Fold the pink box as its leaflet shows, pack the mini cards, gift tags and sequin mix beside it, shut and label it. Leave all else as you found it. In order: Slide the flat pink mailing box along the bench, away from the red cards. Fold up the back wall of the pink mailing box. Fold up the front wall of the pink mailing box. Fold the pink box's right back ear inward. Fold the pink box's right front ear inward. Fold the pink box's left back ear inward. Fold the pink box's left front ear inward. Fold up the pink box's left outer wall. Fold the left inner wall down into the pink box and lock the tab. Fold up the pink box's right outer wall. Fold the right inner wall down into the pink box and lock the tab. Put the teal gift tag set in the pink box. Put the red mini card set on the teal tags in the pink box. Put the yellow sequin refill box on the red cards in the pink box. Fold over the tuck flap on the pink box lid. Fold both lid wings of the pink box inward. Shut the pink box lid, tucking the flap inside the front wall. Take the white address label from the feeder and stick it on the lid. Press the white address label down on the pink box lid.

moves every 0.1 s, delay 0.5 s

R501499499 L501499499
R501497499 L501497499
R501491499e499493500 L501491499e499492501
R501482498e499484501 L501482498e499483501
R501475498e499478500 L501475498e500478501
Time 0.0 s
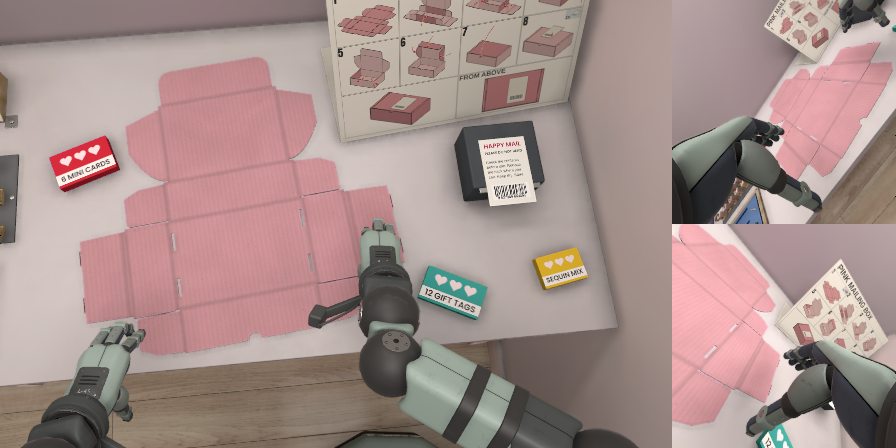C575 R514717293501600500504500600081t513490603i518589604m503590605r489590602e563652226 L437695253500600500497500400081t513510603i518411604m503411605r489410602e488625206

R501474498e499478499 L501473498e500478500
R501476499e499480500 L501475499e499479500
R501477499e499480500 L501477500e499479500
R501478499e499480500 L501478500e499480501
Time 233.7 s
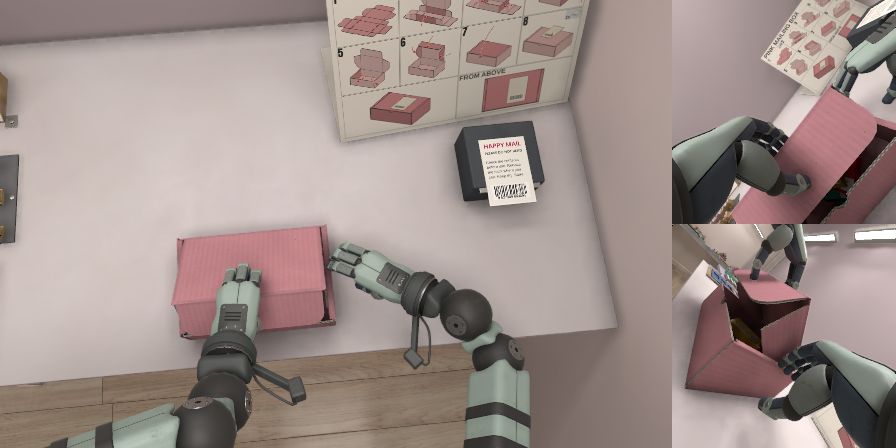C575 R506732291453585523428448547045t512511604i518569606m504568605r489568602e545689206 L472712278500596528499528404046t513490605i518432605m503432605r490435603e416644219

L499512496514500500500t500502500i500499500m500499500r500500501
Ri501491499 L499510496510500500500r500499500
Li500499500
hold
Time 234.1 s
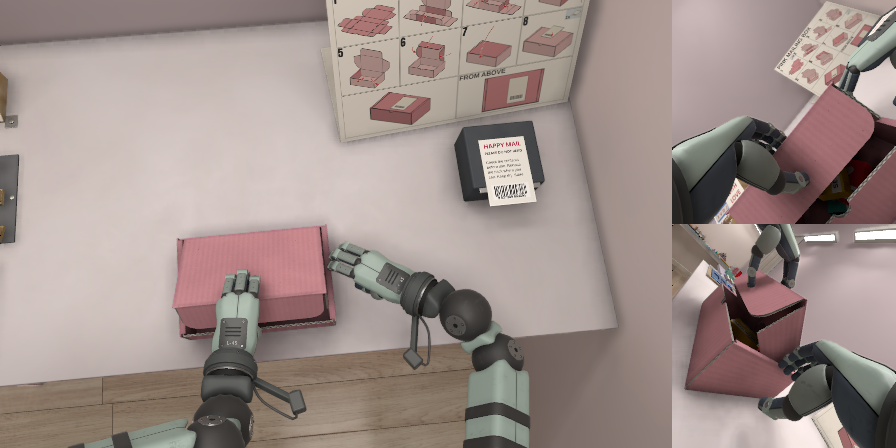C575 R506732290453585523428448547045t512511604i517568605m504568605r489568602e545689206 L472715278501588547500547412040t513487604i517434605m503435605r490437602e418647220

Ri501491500
Lr500501500
L500505498503500501500t500499501
L500512495506499501500m500500501
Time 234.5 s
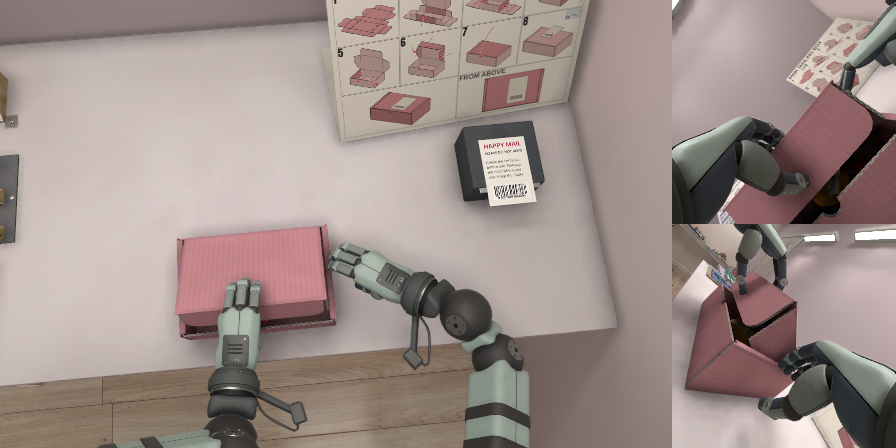C575 R506732291453585523428448547044t512511604i517568605m504568605r489568602e545689206 L471718277501581559499559419044t513490604i517433605m503433605r490436602e422653222

Ri500490499 L503518492506500500500t500498501i501501500e526516502
L503516492505501499500t500499500i501499500m500499500r500500501e543495495
L501508495501500500500t500501500i501498500m500498500r500498500e541481491
L500501496495499500500i500498500m500498500e522474490
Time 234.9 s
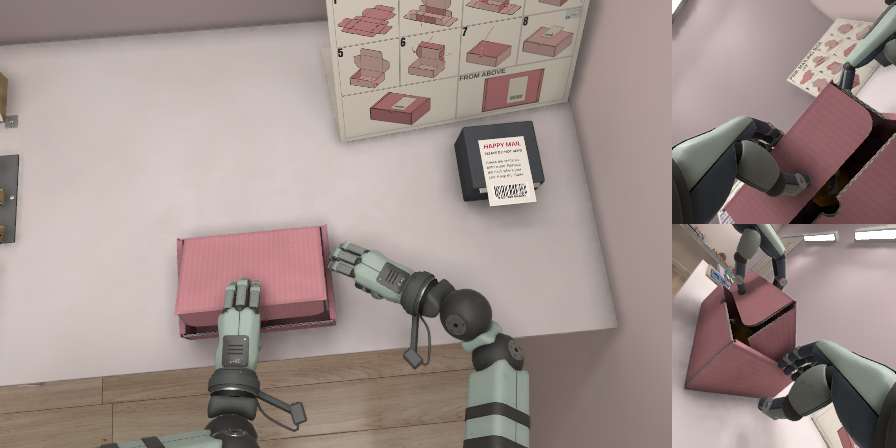C575 R506732291453585523428448547044t512511604i518568605m504568605r489568602e545689206 L471718277501580560499560420045t513490605i518432605m503433605r490435602e423654222

L501500495490499500500e504476493
L502500494488500500500t500502500i499497500m500497500r500497499e494480495
L502503493487500500500t500502499i499497500m500497499r500493499e489484497
L501505493485500500500t500503499i500497500m500497499r500492499e484489499
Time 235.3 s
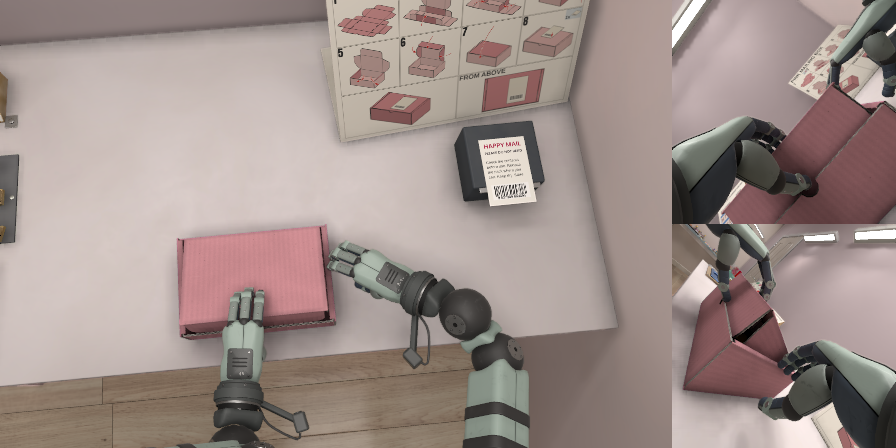C575 R506732291453585523428448547044t512511604i518568605m504568605r489568602e545689206 L472724274501576565499565424048t512492605i518431605m503431606r490434603e436654221

L501507493483500500500t500504499i500497500m500496499r500491500e483490499
L500508494483500500500t500502500i500499500m501499500r500498500e484492499
L500507495484500500500t500505500i500498500m501497500r500498500e486497500
L500508496485500500500t500502500i500501500m501501500r500501500
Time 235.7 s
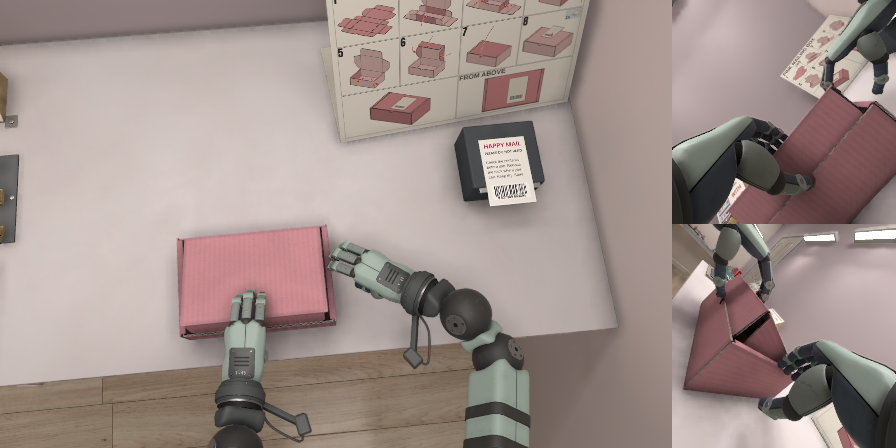C575 R506732291453585523428448547044t512511604i518568605m504568605r489568602e545689206 L473724272500585552499552415055t512493605i518426605m503426606r489429602e435645218

R498499496 L500508496488500500500t500504500i500497500m500498500r500497500
R499489496 L500506497492500500500t500504500i500497500m500499500r500496500
R504483492e509472504 L500506497495500500500
R515483486i500501500e517458503 L499506498
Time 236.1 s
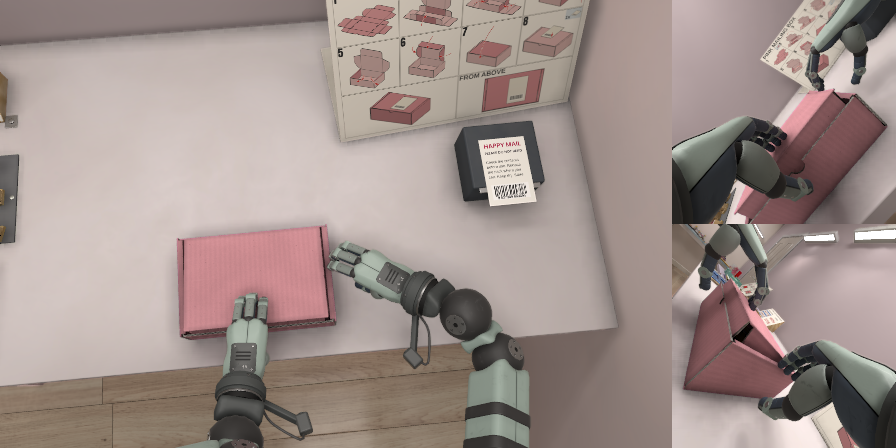C575 R506732291453585523428448547044t512511604i518568605m504568605r489568602e545689206 L473727269500594533499533406062t512496604i517422605m503421605r489423602e430642218

R524486480i500507501e519458500 L499505498i500501500
R526488479i500508501e518467497 Lm500503501
R525490481 L499494499i500502500
R524491481 L499480499m500505502
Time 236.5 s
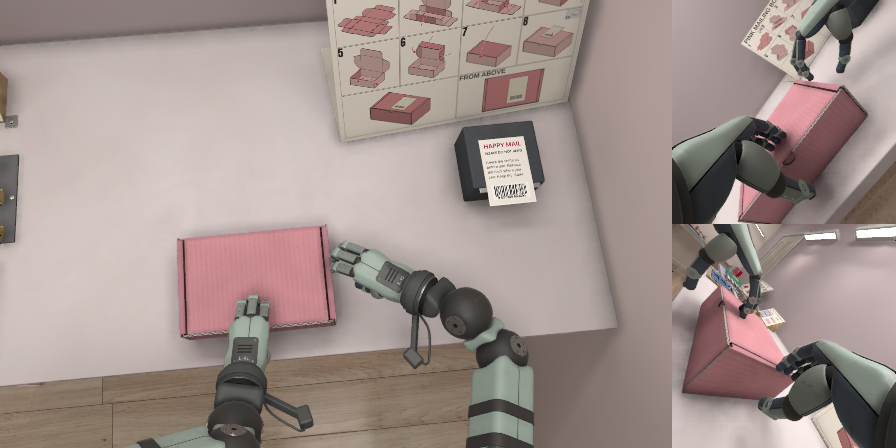C575 R507729290454586522428449547040t512511604i518559605m504568605r489568602e547684207 L473730267500598518499518402071t512502604i518418605m503417604r489419602e427642218

R517492485 L499477500
R507495491 L499486499m500501500
hold
R498500499
